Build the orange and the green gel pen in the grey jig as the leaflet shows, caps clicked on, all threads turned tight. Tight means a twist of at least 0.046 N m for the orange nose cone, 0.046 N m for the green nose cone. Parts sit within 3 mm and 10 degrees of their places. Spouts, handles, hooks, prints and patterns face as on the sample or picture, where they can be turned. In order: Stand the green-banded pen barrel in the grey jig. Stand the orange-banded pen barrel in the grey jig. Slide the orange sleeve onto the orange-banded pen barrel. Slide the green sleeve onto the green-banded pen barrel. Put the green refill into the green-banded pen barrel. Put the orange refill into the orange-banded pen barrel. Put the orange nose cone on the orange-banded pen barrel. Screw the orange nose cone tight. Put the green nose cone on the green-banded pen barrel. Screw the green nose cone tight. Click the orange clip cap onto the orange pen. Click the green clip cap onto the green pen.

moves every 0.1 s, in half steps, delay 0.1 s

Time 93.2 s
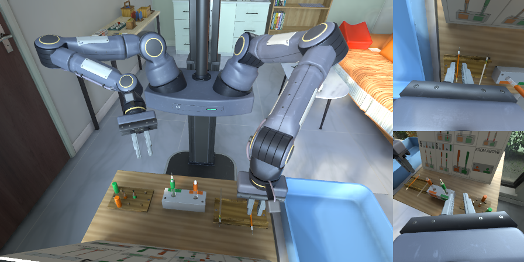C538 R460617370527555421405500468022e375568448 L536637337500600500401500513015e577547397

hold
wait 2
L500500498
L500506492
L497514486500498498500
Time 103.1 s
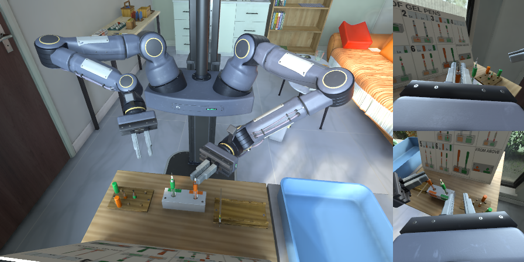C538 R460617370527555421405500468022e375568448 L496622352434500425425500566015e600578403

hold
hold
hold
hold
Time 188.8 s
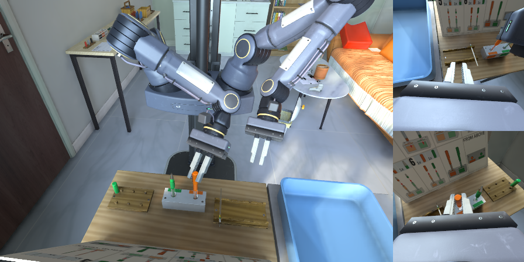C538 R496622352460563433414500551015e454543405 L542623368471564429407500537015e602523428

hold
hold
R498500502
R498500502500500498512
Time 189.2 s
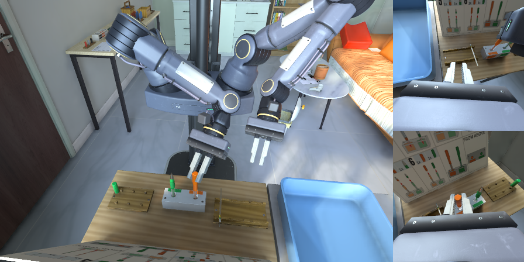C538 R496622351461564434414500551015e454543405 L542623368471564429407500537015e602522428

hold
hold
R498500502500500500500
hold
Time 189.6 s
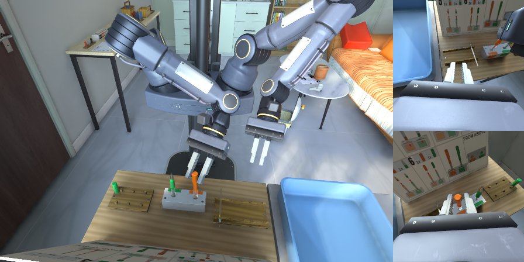C538 R496622351461564434414500551027e453543405 L542623368471564429407500537015e602522428

hold
R498494504
R500490508
R503484512
R505478514
R503472520504494498500
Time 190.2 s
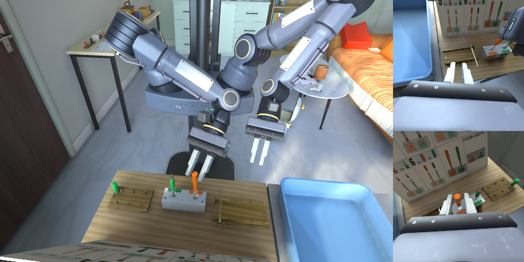C538 R496620353461564434414500551027e453542406 L542623368471564429407500537015e602522428

R497470526510488496500
R477474531520476491500
R460480534526466489500
R440490535530456491500
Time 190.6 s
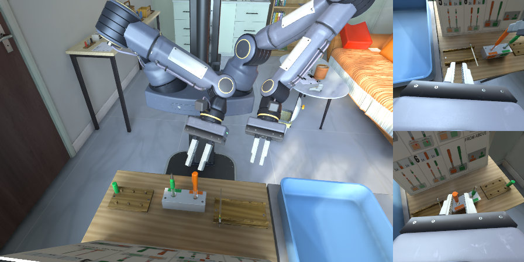C538 R495615358470570436409499542027e445535409 L542623368471564429407500537015e602522428

R423500532532448493500e358478557
R413510528530444495500e363490566
R407514524524442497500e377498574
R407518520516442499500
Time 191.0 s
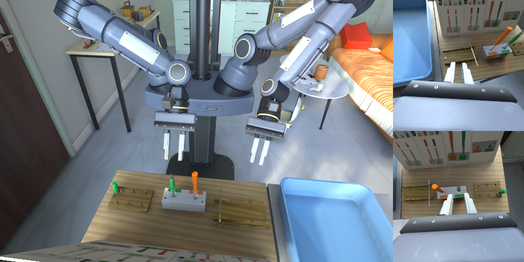C538 R482614364493584446401499511027e416529421 L542623368471564429407500537015e602522428

R405520516510440502500
R410520512502442500500
R414522508496446498500e415546566
R418524508492448496500e417566564
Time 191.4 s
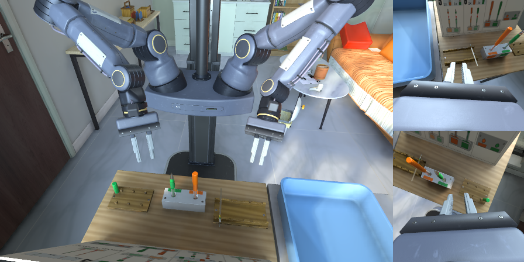C538 R461618368515589457406500467027e395532438 L542623368471564429407500537015e602522428

R424524505490450492500e421584564
R428524503485454489500e427606561
R432528501483454485500
R438532499481452479500
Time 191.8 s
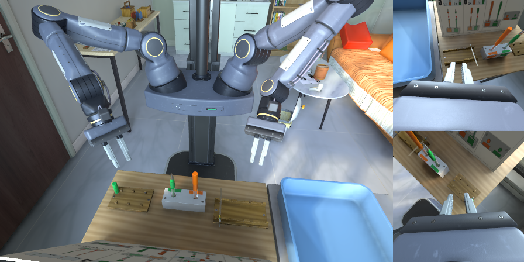C538 R444623368536585461425501434027e377550452 L542623368471564429407500537015e602522428

R448536496481454477500
R462536494483460477500
R478532491487470481500
R492522494491482488500
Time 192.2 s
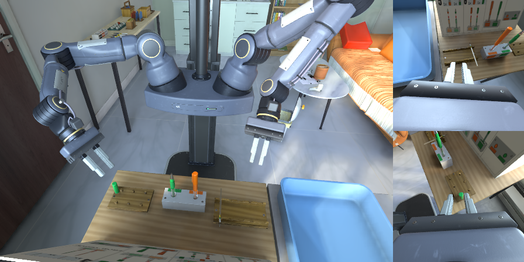C538 R430632367564570468454501411027e370580461 L542623368471564429407500537015e602522428

R500514496496490494500
R502504498498496498500
hold
hold
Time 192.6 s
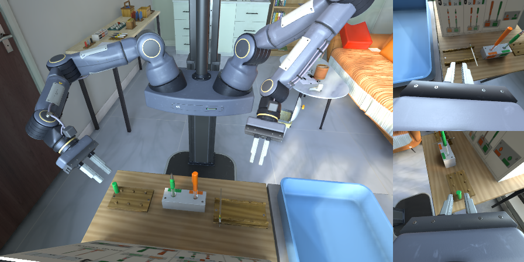C538 R429635366571564472463500407027e372589459 L542623368471564429407500537015e602522428

R502500502
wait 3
R500498502
hold
R502498502
hold
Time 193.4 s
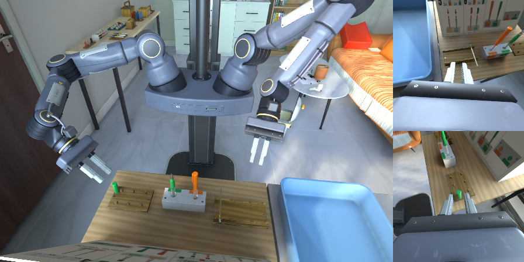C538 R429635366571564472463500407027e372589459 L542623368471564429407500537015e602522428

hold
hold
R504502500
R508508498
R514518495
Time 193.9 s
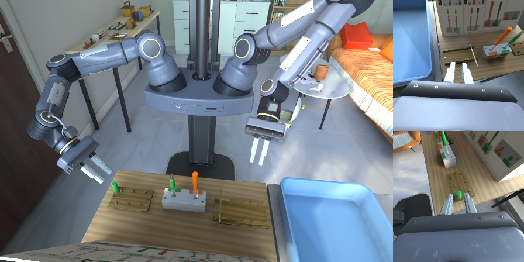C538 R430636366571564472463500407027e372589459 L542623368471564429407500537015e602522428

R520524493
R522528493
R522528495
R518524495
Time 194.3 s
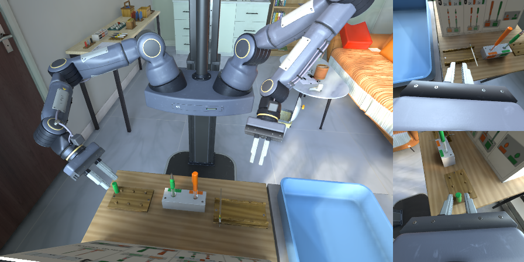C538 R434642364571564472463500407027e373592457 L542623368471564429407500537015e602522428

R514516495
R510512498
R504506500
hold
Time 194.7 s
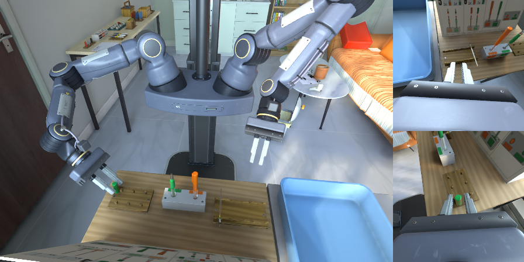C538 R436646363571564472463500407027e375594455 L542623368471564429407500537015e602522428

hold
R502498502500500500482
hold
hold
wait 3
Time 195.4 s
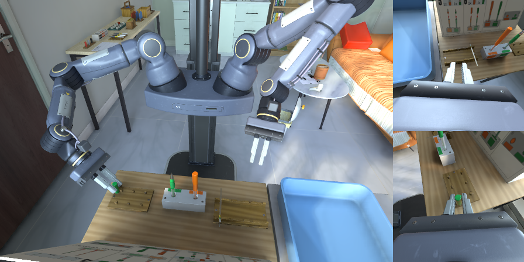C538 R436646363571564472463500407015e375595454 L542623368471564429407500537015e602522428

hold
R500498502500500500494
R500498502500500500504
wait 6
R500496500
R500490500
R504480500500504502500
R508470500500508504500
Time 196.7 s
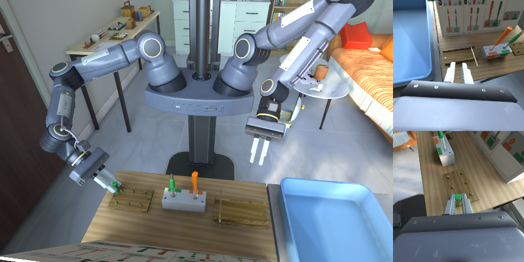C538 R436645363571564472463500407015e375594454 L542623368471564429407500537015e602522428

R514460499502520508500
R522454495507530512500
R532452491509538514500
R540454490509544514500
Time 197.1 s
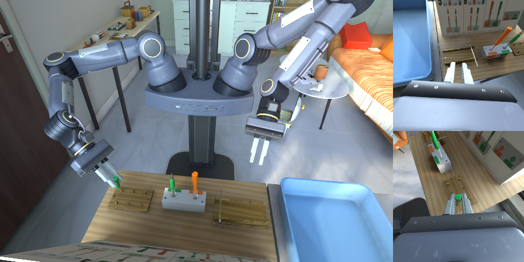C538 R439637362562569464450500414015e373582454 L542623368471564429407500537015e602522428

R542456490509546512500
R540460490506542508500
R538464490506540504500
R536468494506540502500e566400461
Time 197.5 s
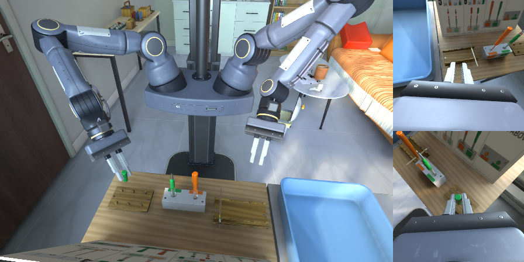C538 R448628359542576451425499434015e380551445 L542623368471564429407500537015e602523428

R538468494504540500500e556436465
R540466492502542500500e545464468
R544464490500546500500e540484462
R548464490496550500500
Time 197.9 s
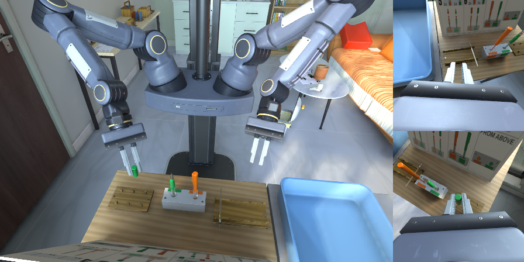C538 R456621357525578443409500459015e392536437 L542623368471564429407500537015e602522428

R554462490492554498500
R560460491488558497500
R558470493484556499500
R556478493482554503500
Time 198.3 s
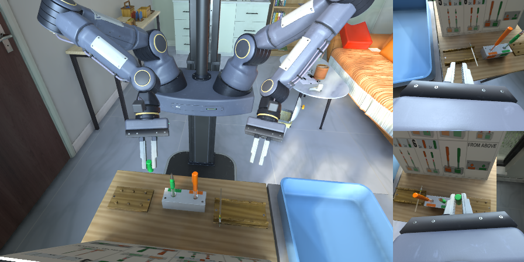C538 R468613355501575434400500498015e404534426 L542623368471564429407500537015e602522428

R548490496482548503500
R536498498484536503500e578526450
R520504501490522502500
R506506502496512502500
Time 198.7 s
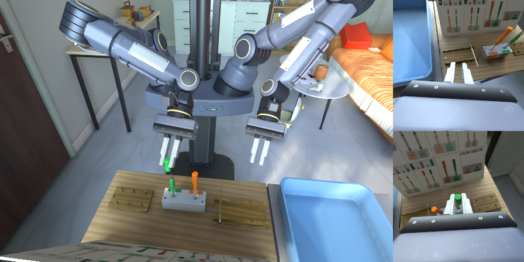C538 R479610354476566429405500532015e424538412 L542623368471564429407500537015e602522428

R500504504498504500500
R498502502
hold
hold
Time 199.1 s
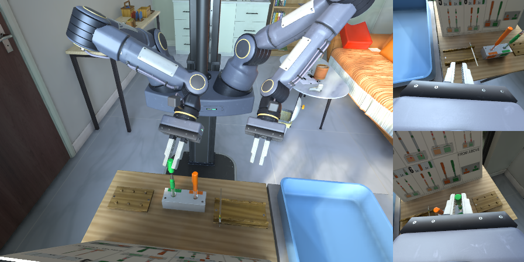C538 R480611354472564428407500537015e428540410 L542623368471564429407500537015e602522428

hold
R498500502500506500500
R498500504500512500500
R498502504500520500500
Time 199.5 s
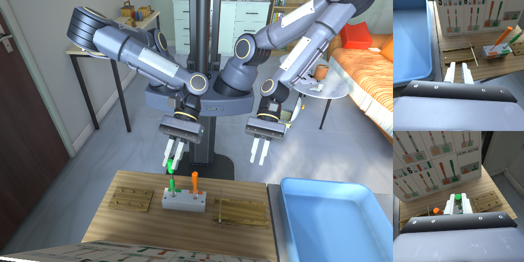C538 R480612354470564429408500540015e428540410 L542623368471564429407500537015e602522428

R496502504500528500500
R496504504500534500500
R496506504500534500500
R496508504500528500500
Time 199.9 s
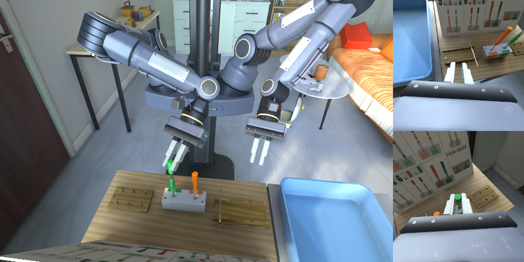C538 R479613354455564438419500558015e435542407 L542623368471564429407500537015e602522428

R496512504500520500500
R496520504500510500500
R498522502500504500500
R498518502
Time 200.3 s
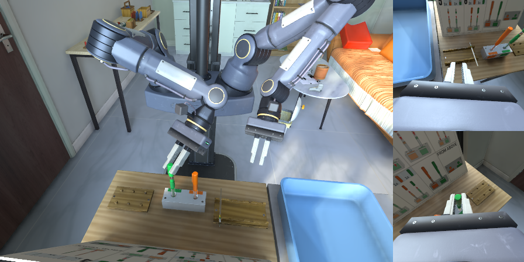C538 R479616354448564444427500568015e440546405 L542623368471564429407500537015e602522428

R500510502
R498504502
hold
hold
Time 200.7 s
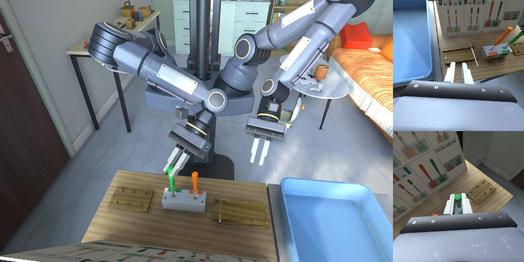C538 R479619354447564444427500569015e441548404 L542623368471564429407500537015e602522428

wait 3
R500500502
R500504502
R498506502
R498508502
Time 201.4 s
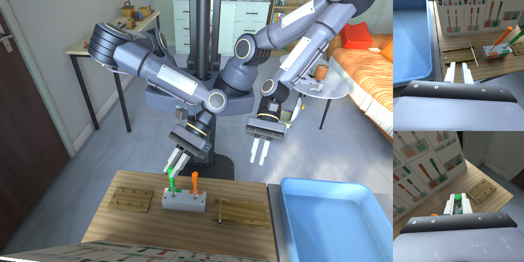C538 R479619354447564444427500569015e441548404 L542623368471564429407500537015e602522428

R498508502
R498508502
R498508502
R498510502
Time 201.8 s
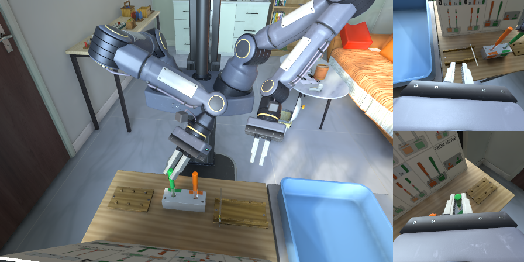C538 R479621354447564444427500569015e441549403 L542623368471564429407500537015e602522428

R498512502
R498516502
R498520502
R496522502
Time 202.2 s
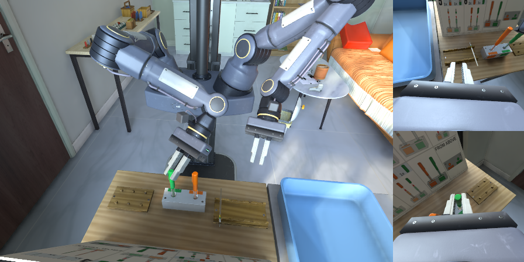C538 R479622354447563444427500569015e442550403 L542623368471564429407500537015e602523428

R496524502
R496526502
R496500502502500498500
hold
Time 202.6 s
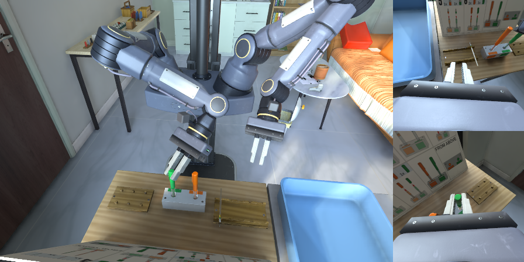C538 R479622354447563444427500569015e443550403 L542623368471564429407500537015e602523428

hold
hold
hold
hold
R498500504500500500512
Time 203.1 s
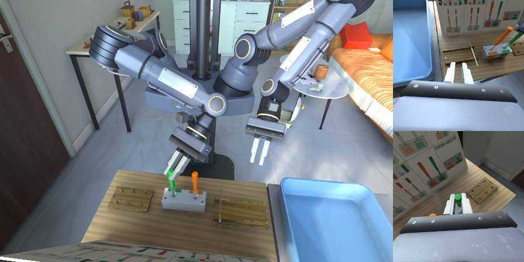C538 R479622354447564444427500569015e442549403 L542623368471564429407500537015e602522428

hold
hold
hold
hold
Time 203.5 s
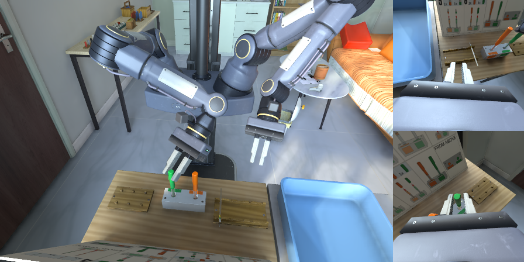C538 R479622354447564444427500569027e442549403 L542623368471564429407500537015e602522428

R498498502
hold
hold
hold
R500496504500500500518
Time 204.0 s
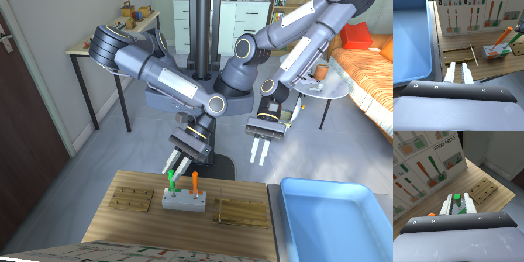C538 R479622354447564444427500569027e442549403 L542623368471564429407500537015e602522428

R502492506
R504486508
R506480510
R507472516500496500500
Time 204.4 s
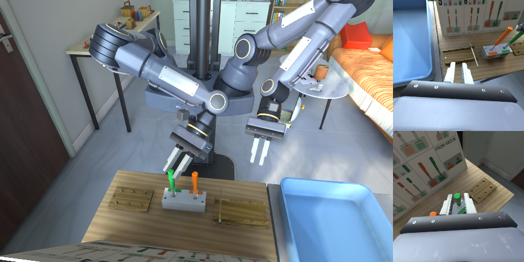C538 R480620355447564444427500569029e442548404 L542623368471564429407500537015e602522428

R503464524500492500500
R490462535500484500500
R472464545500476498500
R452474554500470498500
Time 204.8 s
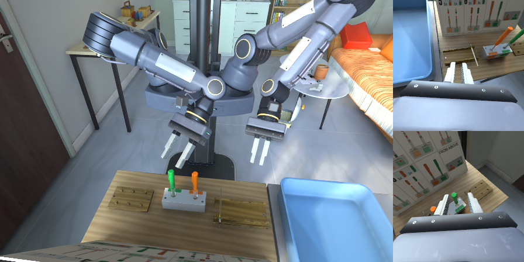C538 R479612361453564439421500561045e439542406 L542623368471564429407500537015e602522428

R439486561502464500500e402462551
R439504557502466500500
R444512551500470500500
R460514536500478500500
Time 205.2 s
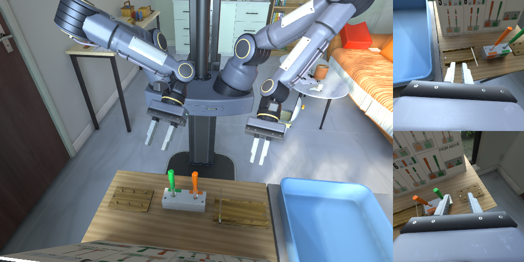C538 R467611373470565430408500539045e419534417 L542623368471564429407500537015e602522428

R479512521500488500500
R490506508
R496502504500498500500
hold
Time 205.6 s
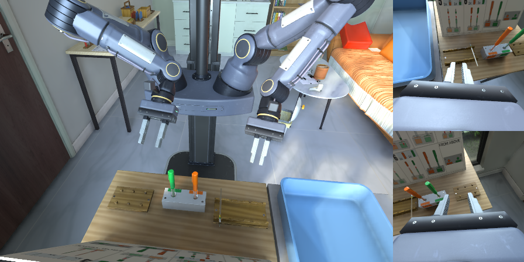C538 R462613377476564427405500531045e411532422 L542623368471564429407500537015e602522428

hold
hold
hold
hold
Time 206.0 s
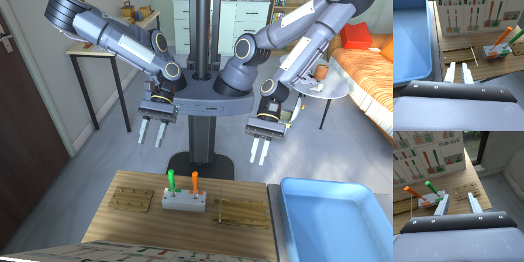C538 R462613377477564427405500531045e411532422 L542623368471564429407500537015e602522428

hold
hold
hold
hold
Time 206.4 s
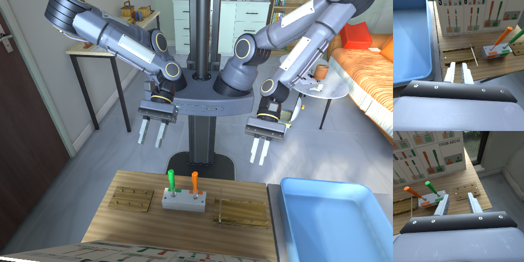C538 R463613377477564427405500531045e411532422 L542623368471564429407500537015e602522428

done
